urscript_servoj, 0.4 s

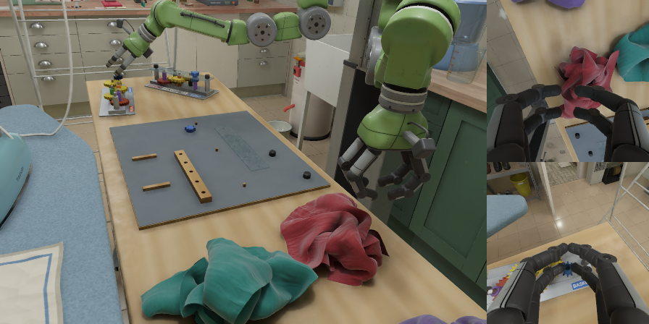R joints 19 -11 79 36 16 -68 113, 669 -408 97, 67 -27 -69, -38 -93 0, 0, tips 18 -6 146, 18 7 146, -18 12 147, -18 -13 146. L joints 49 -4 84 38 108 162 -139, 378 534 125, 0 0 -100, 95 -32 0, 17, tips 18 16 131, 18 -16 131, -18 -16 130, -18 16 130. Torso joints 703. Base. Camera 787 893 454, -37 -79 -49, -91 40 4
servoj([0.3275, -0.1861, 1.3725, 0.6276, 0.2740, -1.1860, 1.9640]) # right
rq_move(255) # right
set_thumb([0.018, -0.006, 0.146]) # right
set_index([0.018, 0.007, 0.146]) # right
set_middle([-0.018, 0.012, 0.147]) # right
set_ring([-0.018, -0.013, 0.146]) # right
servoj([0.8497, -0.0703, 1.4619, 0.6643, 1.8862, 2.8191, -2.4298]) # left
rq_move(221) # left
set_thumb([0.018, 0.016, 0.131]) # left
set_index([0.018, -0.016, 0.131]) # left
set_middle([-0.018, -0.016, 0.130]) # left
set_ring([-0.018, 0.016, 0.130]) # left
set_torso([0.703])
set_base([0.000, 0.000, 0.0000])

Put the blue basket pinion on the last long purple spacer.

servoj([0.3279, -0.1872, 1.3577, 0.6269, 0.2670, -1.1665, 1.9578]) # right
rq_move(254) # right
set_thumb([0.018, -0.003, 0.145]) # right
set_index([0.018, 0.004, 0.145]) # right
set_middle([-0.018, 0.006, 0.145]) # right
set_ring([-0.018, -0.008, 0.145]) # right
